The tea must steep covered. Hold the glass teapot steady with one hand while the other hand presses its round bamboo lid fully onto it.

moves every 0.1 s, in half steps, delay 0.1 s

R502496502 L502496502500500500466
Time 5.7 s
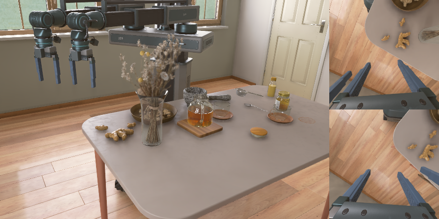C522 R383589534500600499592499460080e394526558 L422589526500600500592500460080e438526545

R510496503498498500500 L509496515500500502500
R522496507496496498500 L521496537500498504500
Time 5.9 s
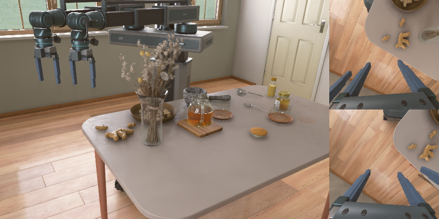C522 R384589534500600499592499460080e394526558 L422589526500600500592500460080e438526545

R539494509494494496500 L538494560500496506500
R553494514492494495500 L551494579501496508500
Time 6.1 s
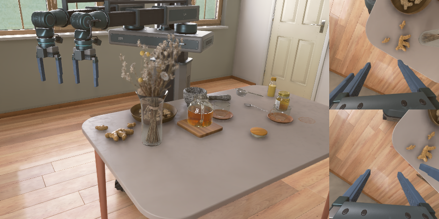C522 R387589535501600498593498462080e396526560 L425589530498600500592501461073e441526549

R563494518490492495500 L562496588501496510500
R567494520490490495500 L566496588501496512500
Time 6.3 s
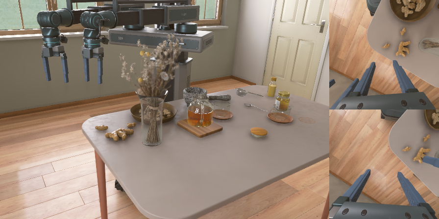C522 R393589537504600494593495465080e400526563 L431589540495600500593504462046e448526557

R571494519490488495500 L572494581501496512500
R576492521488488495500 L575494577501496512500
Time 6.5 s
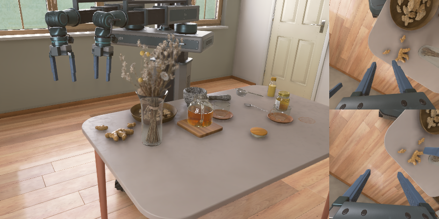C522 R400589539506599491595492469080e405526568 L438589549491600500593509464046e457526566

R582492525487488493500 L581494571501494512500
R588490528487488493500 L585492564503494512500
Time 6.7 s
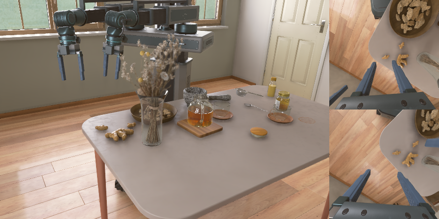C522 R409588541508599486596488474080e411526573 L446589557486599500593513465046e467526575

R594490530487488493500 L590492554503494512500
R598490531485486493500 L595492546501494512500
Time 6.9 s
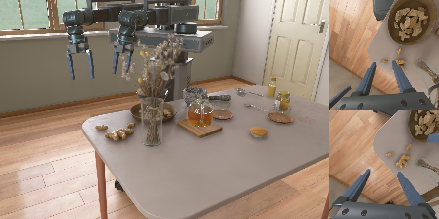C522 R418588544512598482596485479080e417526578 L456588564482598500593518468046e478526583

R602488533486484495500 L599490535501494512500
R605488535486484495500 L600490525501494512500
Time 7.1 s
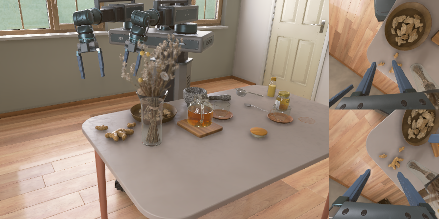C522 R429587547515596478597482485080e425526585 L466587568477597500593522470046e490526589

R604488533488484495500 L599490511501496512500
R604488531488484495500 L598492501499496510500
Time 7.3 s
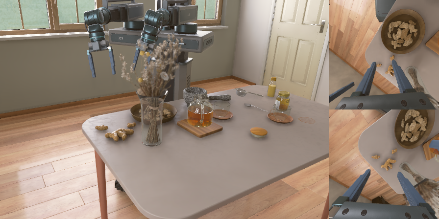C522 R440586551518595474598479492080e433526591 L477586570472596500592527472046e501526593

R604488529488486495500 L598492491497494510500
R606488529488486495500 L597490483497494510500
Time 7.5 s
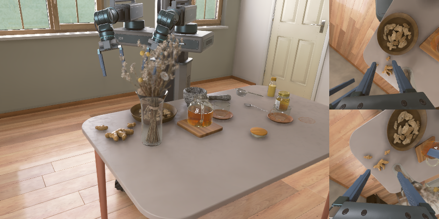C522 R452585554521593471597478498080e441526597 L488586570468595499591530473046e512526595

R606486527488484495500 L595490476497494510500
R608486525488484497500 L594490468497494508500
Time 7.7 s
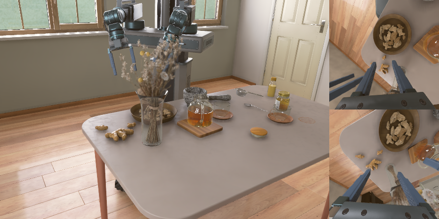C522 R463584557524592468597476504080e449526602 L498585568464593497591534475046e522526595

R606486521488484497500 L592492464496494506500
R608486519488484497500 L592490460494492506500
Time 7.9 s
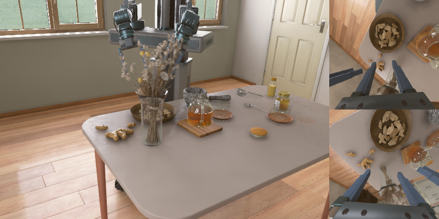C522 R475583560527590465596476511080e457526607 L508584564461592495590537477046e532526593

R607488517488484499500 L591490454492492507500
R607488515488484499500 L589490452490492507500
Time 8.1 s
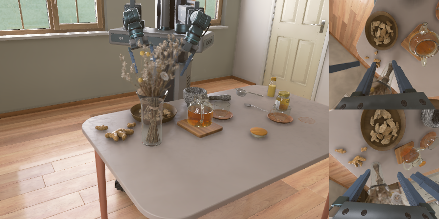C522 R487581562530588463595476518080e464526610 L518583559458590492589539479046e541526590

R609486509488484499500 L589488448490492507500
R609486505488484499500 L587488446490492507500
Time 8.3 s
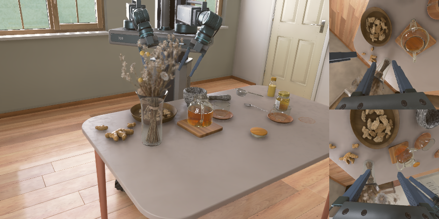C522 R499580563532586461594477525080e473526613 L528582554456589487589541480046e549526587

R608488501490484499500 L586488444488492505500
R606488497490484499500 L582488444486492505500
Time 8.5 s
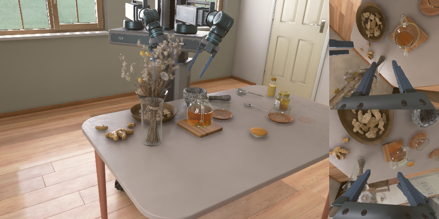C522 R511579564534585459592478531080e481526614 L538581548454587483588543481046e558526584

R608486493488484499500 L582486442486492505500
R608486491488484499500 L580484442486490505500
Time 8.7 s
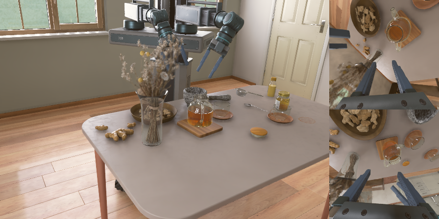C522 R523578563537583458590479538080e489526614 L547580542453585477588544481046e567526581

R607486487488482501500 L580482442484490505500
R605488481488484501500 L576480445484490505500
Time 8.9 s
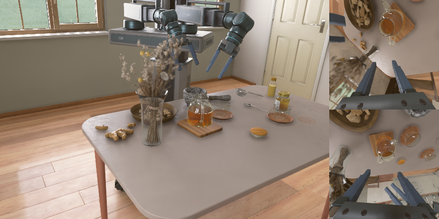C522 R535577562539581457588481544080e498526613 L556578535452583471588545482046e575526577

R605486477490484499500 L574480445484490505500
R605486475490484499500 L576478445484490505500
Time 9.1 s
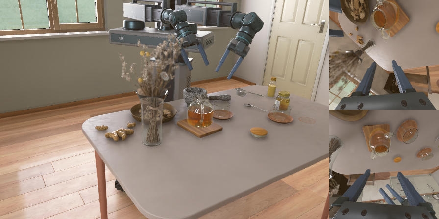C522 R546576559541580456585484550080e507526611 L565577529451580465587545482046e582526575

R602486471488484501500 L577476447484490505500
R600484469486484501500 L575474449482490505500
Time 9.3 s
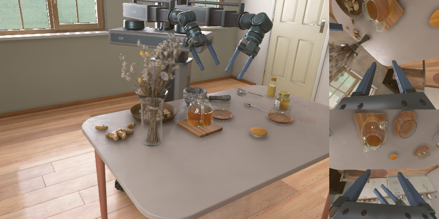C522 R558575556544578455582486555080e515526608 L573575523451577459587546483046e590526572

R602484465486484499500 L575472449482492507500
R600484463488484499500 L575470449482492507500
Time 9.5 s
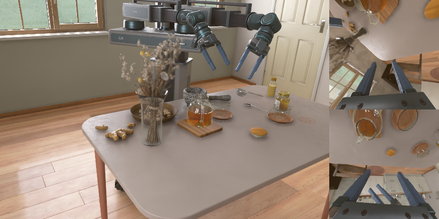C522 R569574553546576454579489561080e524526604 L582572517451573452587547483046e598526570

R599482459488484499500 L579468447482490507500
R597480457486484499500 L577468449484490507500
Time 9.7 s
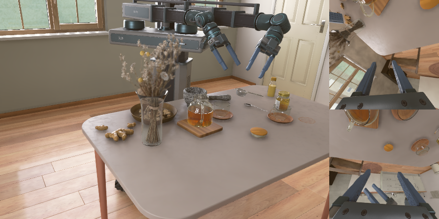C522 R580573548549574454575492566080e533526600 L590569511450568446586548482046e606526567

R596480460486484499500 L577468449484492507500
R586480460486486497500 L573468451486494507500
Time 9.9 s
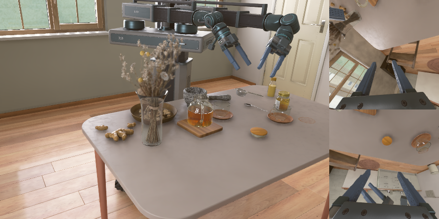C522 R591571544552571453571495571080e541526596 L599566506450563441585550482046e614526564

R572482465488488497500 L563472460488494507500
R554484474492492499500 L546478471490496505500
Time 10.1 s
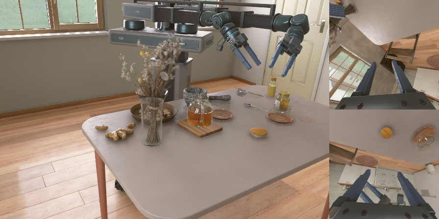C522 R601569539555568452567498574080e549526591 L607564500450559437584551482046e621526561

R531488486494496498500 L527482482494498502500
L510490493
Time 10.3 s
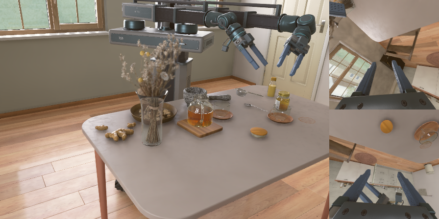C522 R606569537557567452565500576080e554526588 L612562497450556434583552481046e627526559

R500494502
hold
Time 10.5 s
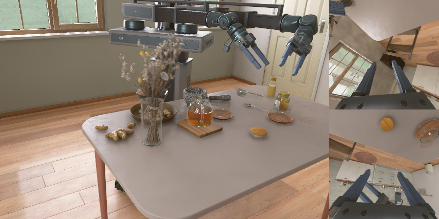C522 R607568536557566451565500576080e555526587 L612562497450556434583552481046e628526558

hold
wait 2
R498500502 L498500502
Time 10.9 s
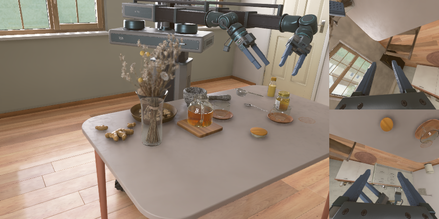C522 R607568536557566451565500576080e555526588 L612562497450556434583552481046e628526558

R498510502e500514498 L498508502e502514500
R498520502e500524498 L498518502e502524500
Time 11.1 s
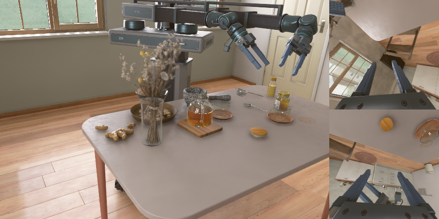C522 R607568536557566451565500576080e555527588 L612562497450556434583552481046e628527558

R498528502e502532498 L500528502e502532500
R500536502e502538496 L500536502e502538500
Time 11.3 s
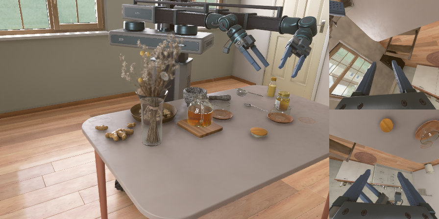C522 R607571536557566451565500576080e555529587 L612565497450556434583552481046e628529558

R500544502e504544496 L498542502e500544498
R498552502e506544494 L498550502e498544498
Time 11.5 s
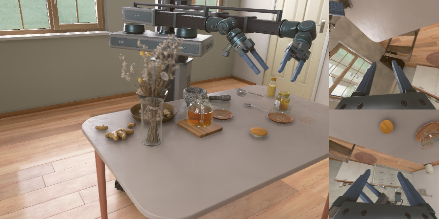C522 R607575536557566451565500576080e555533587 L612569497450556434583552481046e628533558

R498552502e506544494 L498550502e498544496
R498550502e504544494 L498548502e500544498
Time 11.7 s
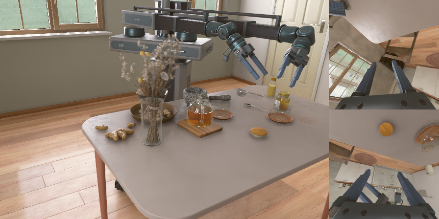C522 R607581536556567452565500576080e555538587 L612574497450557434584552482046e628538558

R500546502e502544498 L498544502e500544500
R500546502e502544496 L498544502e500544500
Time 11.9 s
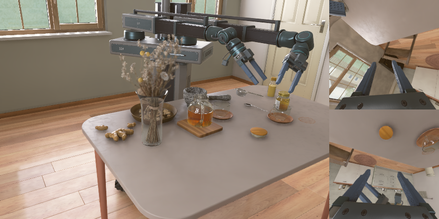C522 R607586536556568452565500576080e556543587 L612580497451557435584552482046e628543558

R498546502e502544498 L500544502e500544500
R498546502e502544498 L500544502e500544500
